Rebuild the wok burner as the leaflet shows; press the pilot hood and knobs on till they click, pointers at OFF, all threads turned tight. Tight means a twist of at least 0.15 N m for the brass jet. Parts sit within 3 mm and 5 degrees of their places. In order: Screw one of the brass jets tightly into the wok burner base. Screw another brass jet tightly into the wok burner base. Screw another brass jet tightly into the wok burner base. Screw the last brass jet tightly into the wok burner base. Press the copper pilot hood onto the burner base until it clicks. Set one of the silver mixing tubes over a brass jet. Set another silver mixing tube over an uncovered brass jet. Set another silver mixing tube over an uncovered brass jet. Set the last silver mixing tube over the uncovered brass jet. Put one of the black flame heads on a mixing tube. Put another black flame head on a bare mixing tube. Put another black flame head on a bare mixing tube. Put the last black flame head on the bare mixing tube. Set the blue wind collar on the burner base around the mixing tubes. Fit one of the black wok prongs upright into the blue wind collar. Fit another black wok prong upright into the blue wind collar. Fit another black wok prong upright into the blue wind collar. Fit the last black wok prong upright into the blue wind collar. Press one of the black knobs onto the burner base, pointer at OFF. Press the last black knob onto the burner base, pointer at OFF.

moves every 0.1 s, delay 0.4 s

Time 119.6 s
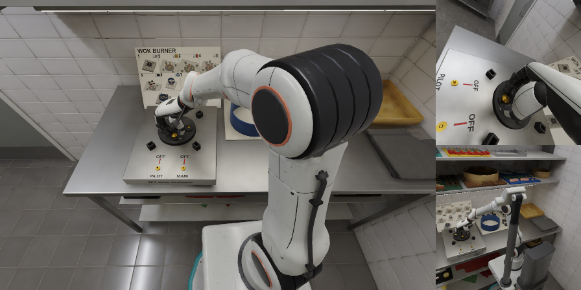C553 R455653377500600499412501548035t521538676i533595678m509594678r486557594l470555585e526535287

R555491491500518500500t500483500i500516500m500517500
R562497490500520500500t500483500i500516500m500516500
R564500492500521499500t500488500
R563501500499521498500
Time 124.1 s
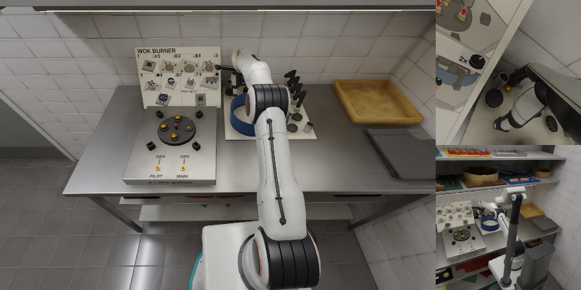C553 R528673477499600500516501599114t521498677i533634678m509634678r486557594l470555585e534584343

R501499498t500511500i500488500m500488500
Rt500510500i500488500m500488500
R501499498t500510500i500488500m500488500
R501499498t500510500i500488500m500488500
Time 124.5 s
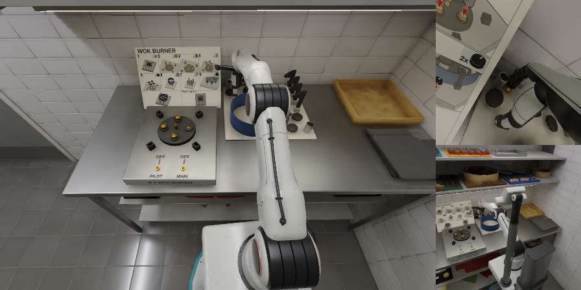C553 R528673477499600500516501599093t521509677i533623678m509623678r486557594l470555585e534583343

R501499498t500510500i500488500m500488500
R501499498t500510500i500489500m500489500
R501499498t500510500i500495500m500495500
Rt500503499i500497499m500498499
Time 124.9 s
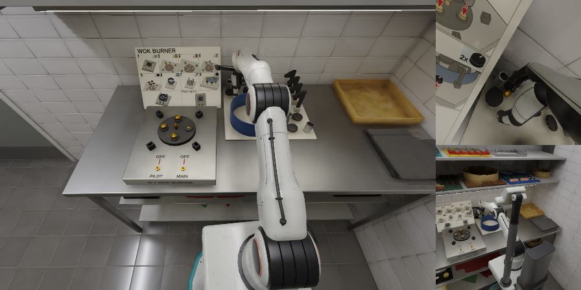C553 R528673476499600499516501599065t521522677i533608678m509608678r486557594l470555585e534583343

R501499498500499500500t501517496i499490497m500491497r500500496l500501497
Rt503528492i498484496m499484495l501500496
R501499498t503529491i498485496m499485495r500500496l501501496
Rt501516495i499490498m500491497r500500496l501501496
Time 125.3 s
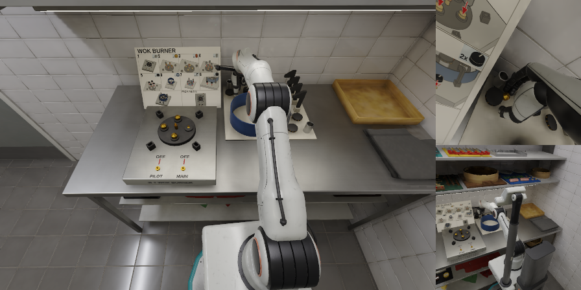C553 R528673476499600499516501599042t521534677i533596678m509596678r486557594l470555585e534582342

Rt500505499i500494499m500495499r500500496
R501502497t499495503i501500501m500498501r500501496l501501497
Rt499488504i501504502m500502502r500501496l500501497
Rt498481505i501507503m500506503r500501496l500501497
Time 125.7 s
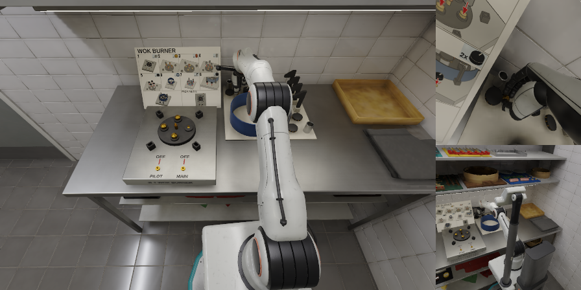C553 R529672476500600500515500599008t523556671i532584675m508585674r486557589l470556580e534582342

R500503497t499485504i501511502m500511502r499501497
R501502497t499494502i500506501m500506501r499499509l501498507
Rt500498501i500507501m500505501
Rm500502500l500499506
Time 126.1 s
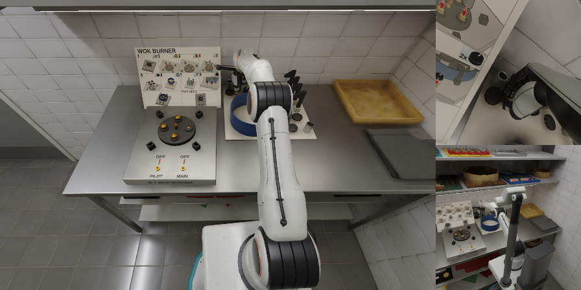C553 R529672475499600500515500599013t523551673i533584676m509585676r486558584l470558576e534581342

R500499498t500498500i500503500r500500503l500500503
R501499498
R501499498
hold
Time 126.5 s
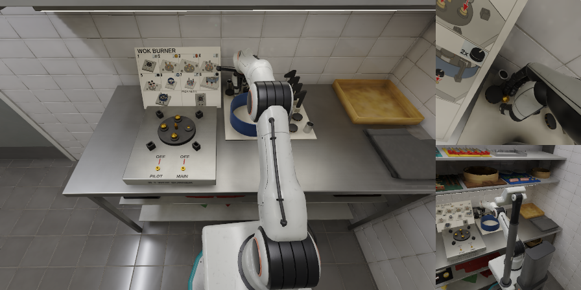C553 R529673475499600499515501599034t521539677i533594678m509594678r486557592l470556582e534581342

hold
R500500502i500499500
R499501504
R499501503
Rt500501500
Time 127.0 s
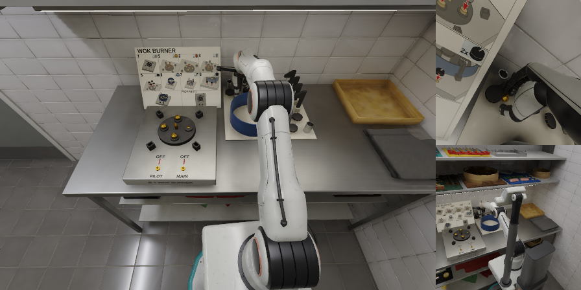C553 R529673474499600499515501599037t521537676i534596678m509595678r486557593l470556584e534580341

hold
Ri500501500
Rt500503500i500497500m500498500
Rt500505500i500495500m500496500
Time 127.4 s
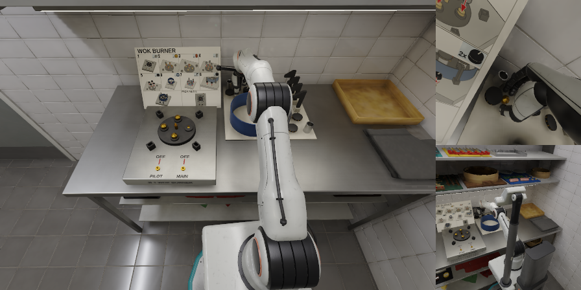C553 R529673476499600499515501599037t521537676i533594678m509595678r486557593l470556584e534582342

Ri500495500m500496500
Rt500505500i500495500m500496500
Rt500505500i500495500m500496500
Rt500505500i500495500m500496500
Rt500506500i500495500m500495500
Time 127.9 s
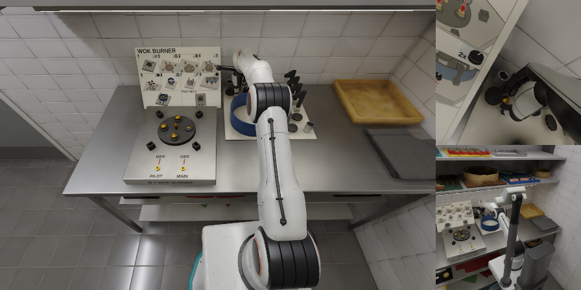C553 R529673476499600499515501599031t521539677i533591678m509592678r486557593l470556584e534583342

Rt500506500i500495500m500496500
Rt500502499i500494499m500495500
Rt501505498i500498499m500499499
Rt501507498m500499499r500501497l500500498
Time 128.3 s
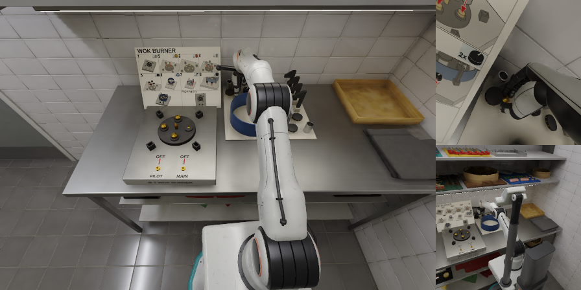C553 R529673476499600499515501599022t521543677i533585678m509587678r486557593l470556584e534583343

Rr500500496l501500496
Rr500500496
Ri499497499r500500496l501501496
hold
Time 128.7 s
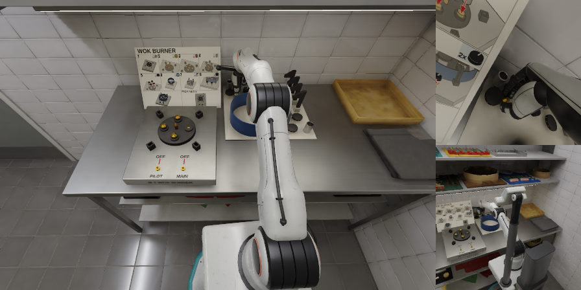C553 R529673476499600499515501599018t521544677i534582678m509585678r486557593l470556584e534583342

R501500499r500501497l500501498
R501494499
R500485498r500502498l500500499
R499470495
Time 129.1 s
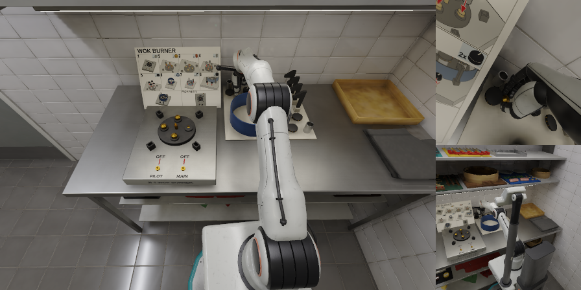C553 R529673476499600499515501599018t521545677i534583678m509585678r486557588l470557579e534583342

R497459490500499500500
R492454480
R488457470500499500500
R485468462500498500500
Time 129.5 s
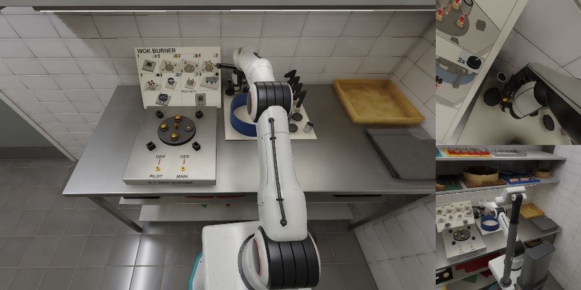C553 R529669475499600499515501599018t521545677i534583678m509585678r486558585l469557577e534581342

R483480458499498500500
R481491454498498500500
R480495452498498500500
R478497447498498500500
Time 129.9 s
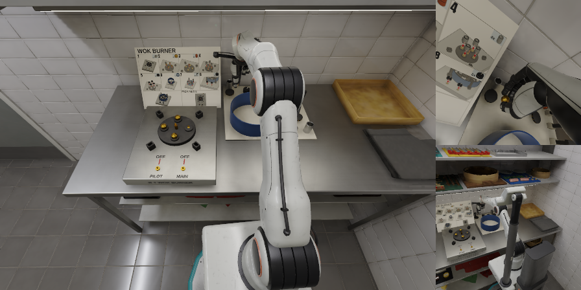C553 R525651466499600501513499599018t521545677i534583678m509585678r486559585l469557577e533567333

R477497444498498500500
R474497442498497500500
R472497442498497500500
R467497444498497500500
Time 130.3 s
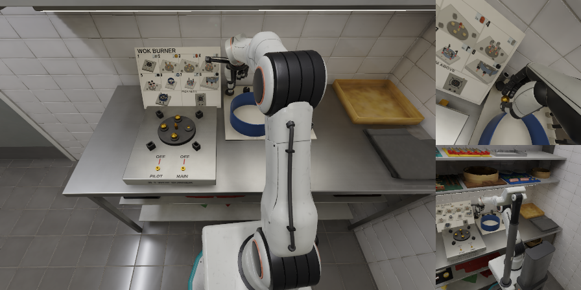C553 R517647446499600501511499599018t521545677i534583678m509585678r486559585l469557577e531551317

R461497447498497500500
R455497452498497500500
R452496457498496500500
R449496460498496500500
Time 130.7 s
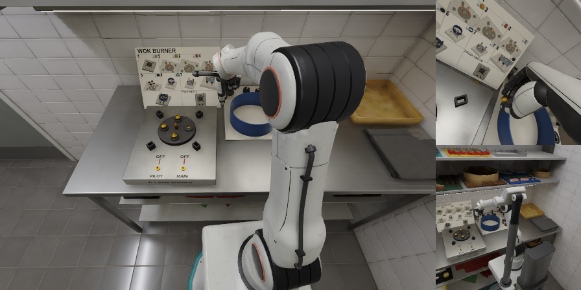C553 R505646422500600501507499600018t521545677i534583678m509585678r486559585l469557577e530539299

R448497463498496501500
R458503471498497501500
R470509479
R485513489499498501500
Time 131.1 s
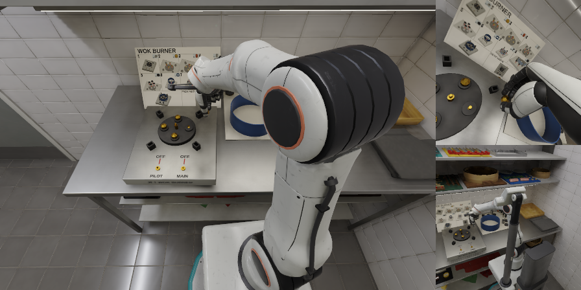C553 R486644402500600501502499600018t521545677i534583678m509585678r486559585l469557577e528534285

R496514496
R501508499
R501502500
hold
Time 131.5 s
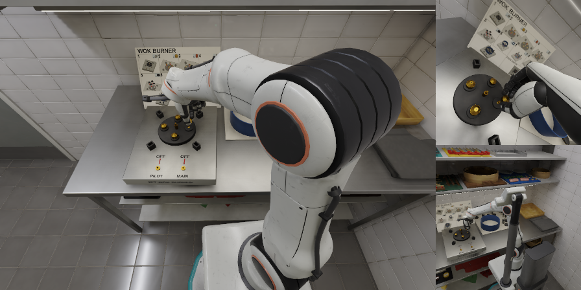C553 R470646391500600500499500600018t521545677i534583678m509585678r486559585l469557577e526534281

R501499499
R501499499
R501500499
R501502499499500500500
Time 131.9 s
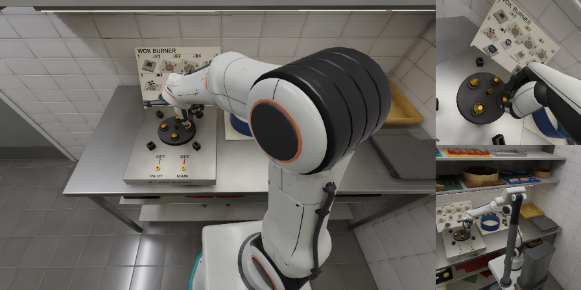C553 R469649391500600500498500600018t521545677i534583678m509585678r486559585l469557577e524534283

R501503499
R501503499
R501503499
R501503499
R501501499500501500500
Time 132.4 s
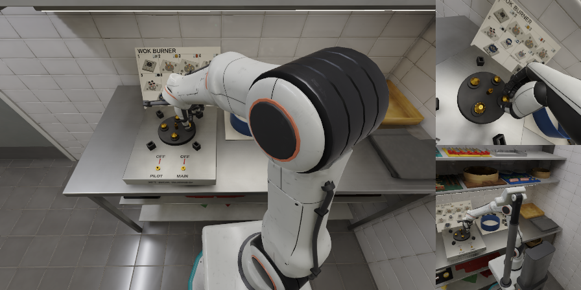C553 R469650391500600499498501600018t521545677i534583678m509585678r486559585l469557577e524534283

Rt500505499m500497499
hold
hold
R501500499t500502499i500499499m500499499
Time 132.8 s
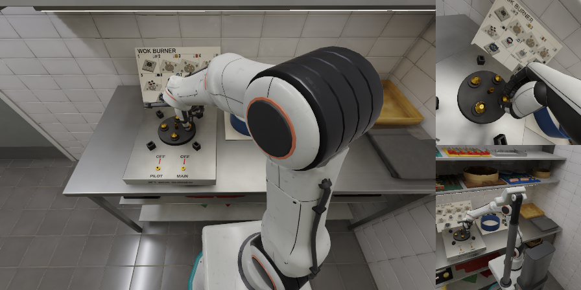C553 R469652391500600499498501600018t521545677i534583678m509585678r486559585l469557577e524535284

Rt501500500i500501500m500501500
Rt500499500
Rt500498500i500502500m500502500
Rt500498500i500502500m500502500
hold
R497499501t500501500i500503500r500499502l500500502
R489500504r500498504
R483501503r500499506l500500502
R480500498501500499500r500500503l500500502
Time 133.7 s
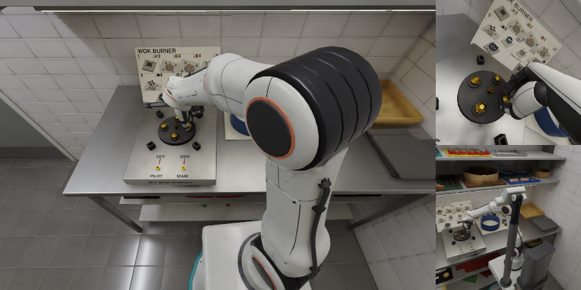C553 R469652391500600498498502600022t521543677i534586678m509588678r486559585l469557577e524535284

R489499492r500500503l500500502
R505499487r500500503l500500502
R525500488l501500502
R541499495l501500502
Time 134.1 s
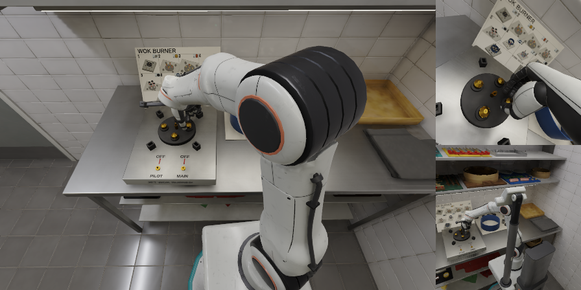C553 R465652392500600498498502600023t521544677i534588678m509588678r486557589l469557579e521536286

R543501503m499493498l501499502
R529500514499500500500m500493498
R500500517i498493499m500499500
R470500510i499498500
